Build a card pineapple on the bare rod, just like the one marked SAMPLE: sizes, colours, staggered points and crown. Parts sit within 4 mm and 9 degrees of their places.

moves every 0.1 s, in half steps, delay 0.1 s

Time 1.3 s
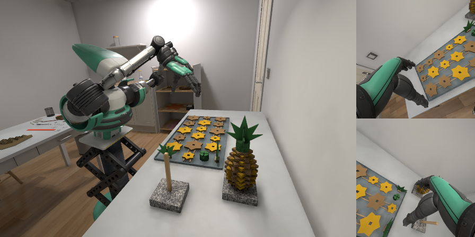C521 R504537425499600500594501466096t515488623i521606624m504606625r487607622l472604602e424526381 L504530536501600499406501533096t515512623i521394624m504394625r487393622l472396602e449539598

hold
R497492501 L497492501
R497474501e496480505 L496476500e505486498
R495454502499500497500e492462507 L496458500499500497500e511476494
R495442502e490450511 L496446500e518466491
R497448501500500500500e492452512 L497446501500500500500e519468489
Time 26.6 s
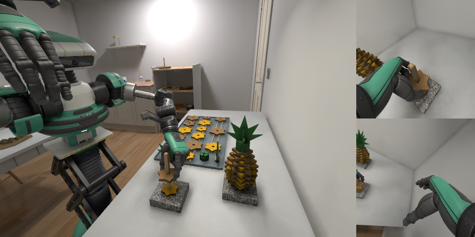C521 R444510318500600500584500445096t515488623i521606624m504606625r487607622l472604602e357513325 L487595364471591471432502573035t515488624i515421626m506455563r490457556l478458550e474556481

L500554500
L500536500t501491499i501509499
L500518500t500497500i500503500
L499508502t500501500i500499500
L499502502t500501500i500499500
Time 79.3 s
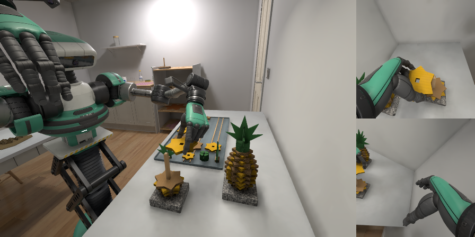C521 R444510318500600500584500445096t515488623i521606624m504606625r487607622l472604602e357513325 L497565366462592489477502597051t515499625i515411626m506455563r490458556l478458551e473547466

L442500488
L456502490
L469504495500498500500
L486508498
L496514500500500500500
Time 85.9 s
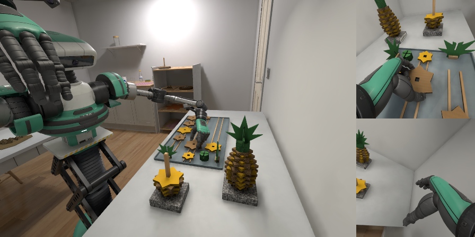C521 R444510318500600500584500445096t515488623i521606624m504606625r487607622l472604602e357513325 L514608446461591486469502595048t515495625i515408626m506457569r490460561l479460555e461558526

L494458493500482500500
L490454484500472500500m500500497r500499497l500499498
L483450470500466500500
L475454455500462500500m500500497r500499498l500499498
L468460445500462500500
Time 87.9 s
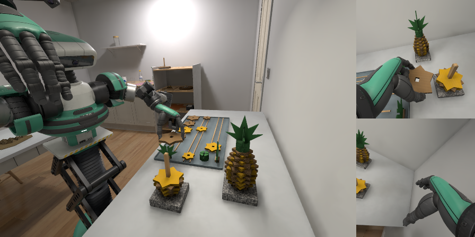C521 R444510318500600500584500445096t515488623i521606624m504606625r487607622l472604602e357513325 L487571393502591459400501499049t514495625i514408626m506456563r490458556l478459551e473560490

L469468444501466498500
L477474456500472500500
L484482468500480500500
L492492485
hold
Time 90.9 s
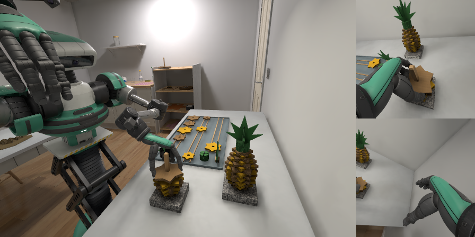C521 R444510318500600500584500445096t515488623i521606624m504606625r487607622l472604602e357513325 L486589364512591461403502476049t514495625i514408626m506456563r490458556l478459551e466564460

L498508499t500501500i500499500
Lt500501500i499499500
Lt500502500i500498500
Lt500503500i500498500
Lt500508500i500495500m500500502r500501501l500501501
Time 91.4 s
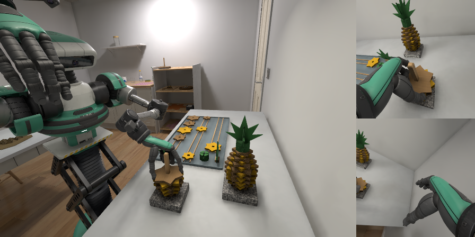C521 R444510318500600500584500445096t515488623i521606624m504606625r487607622l472604602e357513325 L486590364512591460403502476052t514497624i514405625m506456563r490458556l478459551e467564460

Lt500511499i500493499m500501506r500501504l501502503
Li501495500m500502507l501502505
Lt501503500i501500500m500501507r500501507
L501490503m500500505
L500478504m500499504r500501505l500500502
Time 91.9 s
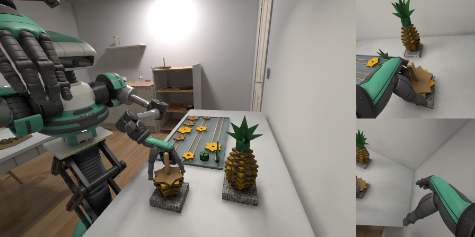C521 R444510318500600500584500445096t515488623i521606624m504606625r487607622l472604602e357513325 L486590364512591461403502476064t515507624i515400625m506457572r490460563l479461556e467564460

L499474517500504500500
L494484537500512500500l500500502
L493496567502522501500l500500502
L493502594502528501500
L503504612500534500500e518498645
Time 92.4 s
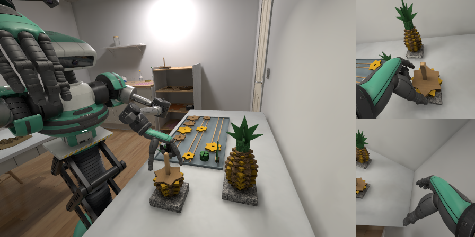C521 R444510318500600500584500445096t515488623i521606624m504606625r487607622l472604602e357513325 L484587376507591460401502489064t515507624i515400625m506456574r490460566l478461559e470564474

L511506618499536502500e509488661
L517508619499536502500e493476667
L520510618501536503500e476468665
L523508617502536501500e462450661
L523508617502536501500
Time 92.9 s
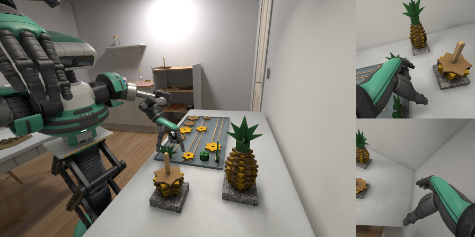C521 R444510318500600500584500445096t515488623i521606624m504606625r487607622l472604602e357513325 L488588405494591460402503519064t515507624i515400625m506456574r490460566l478461559e467558514

L521508616499536502500
L521506616499536502500
L523508617499536502500
L523506617499536502500
L524506617499536502500
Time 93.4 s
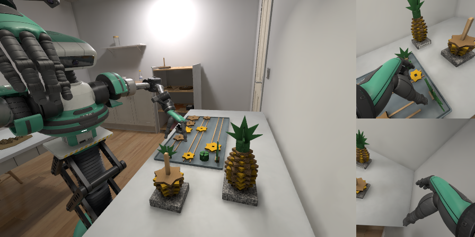C521 R444510318500600500584500445096t515488623i521606624m504606625r487607622l472604602e357513325 L492590434482592464413502549064t515507624i515400625m506456574r490460566l478461559e449538543

L525506616499536502500
L528506615498536499500
L525506616498536499500
L525506616498536499500
L523506615497538501500e479508512
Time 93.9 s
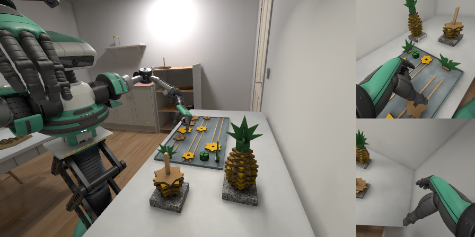C521 R444510318500600500584500445096t515488623i521606624m504606625r487607622l472604602e357513325 L497592463473592471431503573064t515507624i515400625m506456574r490460566l478461559e436526550

L522508614499538502500e493516506
L520508613500538500500
L519522606500538500500
L517540592500538500500
L512552568502534501500
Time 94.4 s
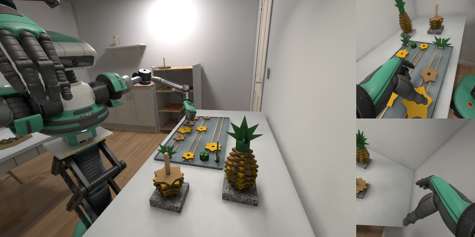C521 R444510318500600500584500445096t515488623i521606624m504606625r487607622l472604602e357513325 L502596490465592480457504590064t515507624i515400625m506456574r490460566l478461559e436530550

L509550542502526501500
L504536520502516501500
L499518506502508501500
L497506501
hold
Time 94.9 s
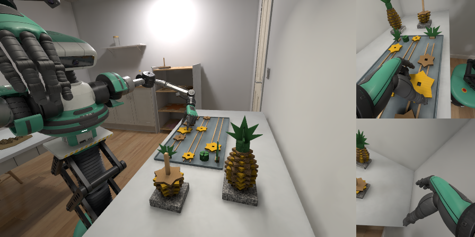C521 R444510318500600500584500445096t515488623i521606624m504606625r487607622l472604602e357513325 L503604496462591485469503595064t515507624i515400625m506456574r490460566l478461559e441534548

hold
L502514501
L501528503
L501536503
L500530500t500497500i500504500
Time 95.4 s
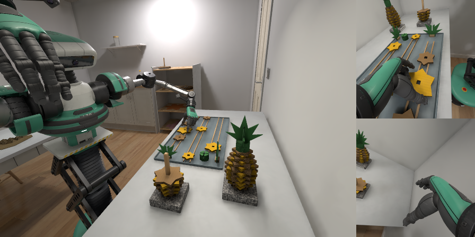C521 R444510318500600500584500445096t515488623i521606624m504606625r487607622l472604602e357513325 L503608497462591485469503595064t515507624i515400625m506456574r490460566l478461559e443535547

L500520500t500495500i500506500
L500508500t500495500
Lt500496500i500505500
Lt500496500i500506500
Lt500495500i500506500
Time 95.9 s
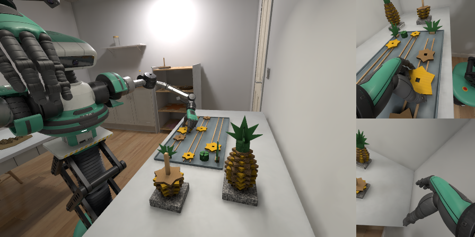C521 R444510318500600500584500445096t515488623i521606624m504606625r487607622l472604602e357513325 L503611497462591486469502595053t515501625i515409625m506456574r490460566l478461559e444536547

L500500500i500506500
Lt500497500i500503500
Lt500493501i500507501m500500498r500499498l501500499
L500498500t500488501i501511501m500500497r500500497l501500497
L500494500i501512501m500500497
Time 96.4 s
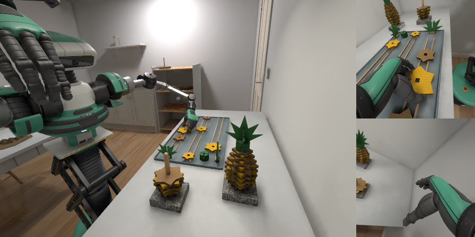C521 R444510318500600500584500445096t515488623i521606624m504606625r487607622l472604602e357513325 L503611497462591485469503595050t515499625i515411626m506456572r490460564l479461558e444536547

L500480496t500487501i501512500m500500497r500500497
L500466487i500512500m500500497r500500497l500500498
L500460458m500500497l500499498
L499464427502502501500m500500497r499500497l500499498
L500464401
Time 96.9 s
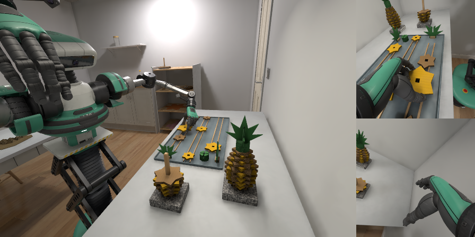C521 R444510318500600500584500445096t515488623i521606624m504606625r487607622l472604602e357513325 L503604489462592486470502595050t515499625i515411626m506456568r490460560l479460554e443535547

L501464390500502500500m500500497r500499497l500499498
L501462385498502499500
L499462385500502500500m500500497r500499498l500499498
L501460385500502500500
L501462385500502500500
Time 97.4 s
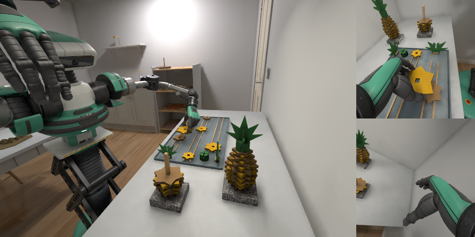C521 R444510318500600500584500445096t515488623i521606624m504606625r487607622l472604602e357513325 L503595461462591487471502596050t515499625i515411626m506456564r490459557l478459552e452540540

L500462387498502499500m500499499r500499499
L501462385498502499500e548514445
L501462385500502500500
L501462385501502498500r499499499
L498464386501502498500
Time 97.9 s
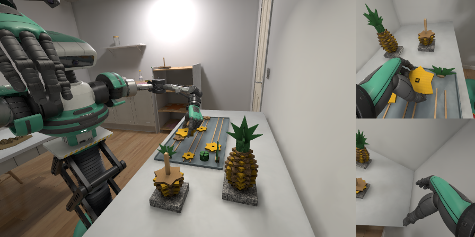C521 R444510318500600500584500445096t515488623i521606624m504606625r487607622l472604602e357513325 L504586432461591488473502596050t515499625i515411626m506455563r490458556l478459551e464544525

L500462387
L501460385498502499500
L501462385498502499500
L499462385
L500462387501502498500e523482398
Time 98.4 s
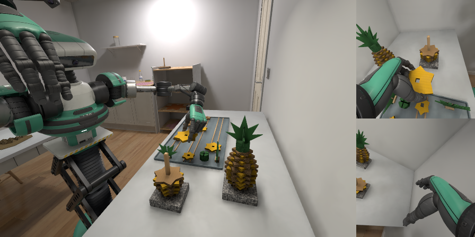C521 R444510318500600500584500445096t515488623i521606624m504606625r487607622l472604602e357513325 L504576404460591488475502597050t515499625i515411626m506455563r489458556l478459551e474545502

L501462385e517476393
L501462385499502497500e508476389
L501464390e500478387
L502464397e492474390
L501474419499500497500
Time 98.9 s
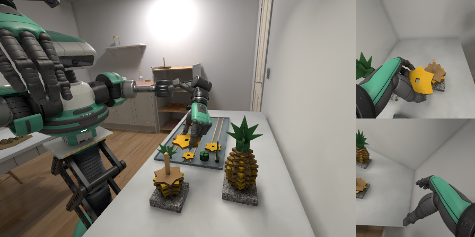C521 R444510318500600500584500445096t515488623i521606624m504606625r487607622l472604602e357513325 L504567376460591489477502597050t515499625i515411626m506455563r489458556l478459551e476539474

L500482443
L502490472
hold
hold
hold
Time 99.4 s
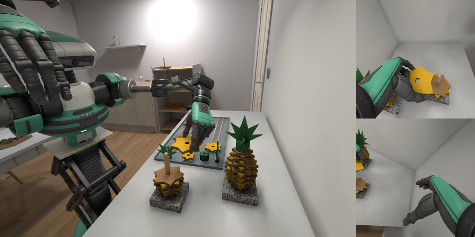C521 R444510318500600500584500445096t515488623i521606624m504606625r487607622l472604602e357513325 L504565368461591489477502597050t515499625i515411626m506455563r489458556l478459551e474537465

hold
hold
L487500499
L474500494
L454502490
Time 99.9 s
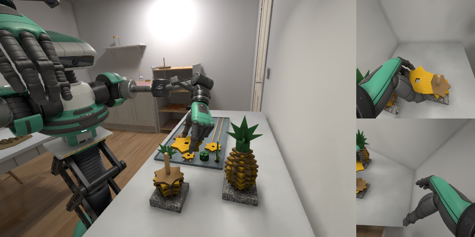C521 R444510318500600500584500445096t515488623i521606624m504606625r487607622l472604602e357513325 L502565367461591489477502597050t515499625i515411626m506455563r489458556l478459551e474537467

L442502488
L437502488
L442502488
L456502490501502503500
L470502493
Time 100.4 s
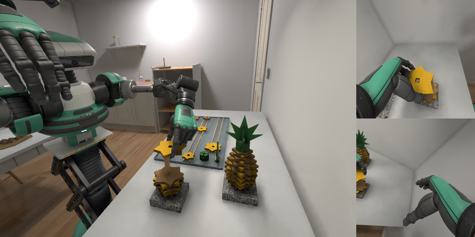C521 R444510318500600500584500445096t515488623i521606624m504606625r487607622l472604602e357513325 L489566364461592489477502597050t515499625i515411626m506455563r489458556l478459551e475539471

L486506496
L494514499e500500504
L499520502
L500522500
L500536500
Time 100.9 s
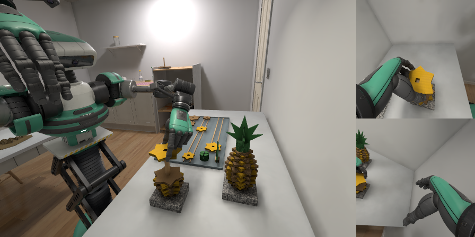C521 R444510318500600500584500445096t515488623i521606624m504606625r487607622l472604602e357513325 L487569364461591489478502597050t515498625i515411626m506455563r489458556l478459551e475540471

L500552500
L499570502
L499574502
L499562502
L500544500t501491500i501509500
